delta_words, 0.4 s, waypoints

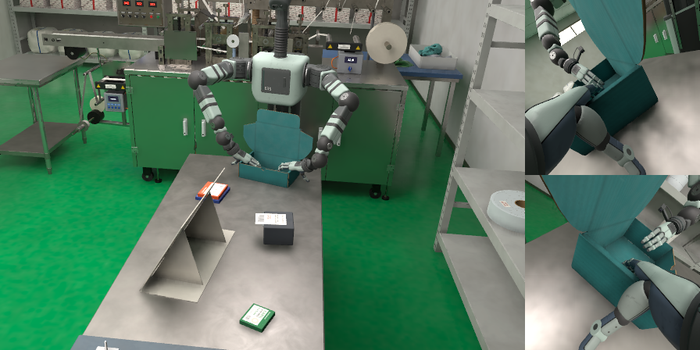R -45 998 2122, 6 95 30, 96 3 -29, 81, tips 13 -31 89, 17 110 90, 3 111 91, -10 112 88. L 180 989 2031, -9 92 37, 89 24 -39, 81, tips 13 31 89, 18 -110 90, 3 -111 91, -10 -111 88. Base. Camera 1814, 1 44 90, 100 -3 0

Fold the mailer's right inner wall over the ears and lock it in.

R left 4 up 58 away 2 tipaway 1t500500500i500500500m500499500r500500500 L up 58 near 1 tipaway 0t500500501i500500500m500501500r500500500
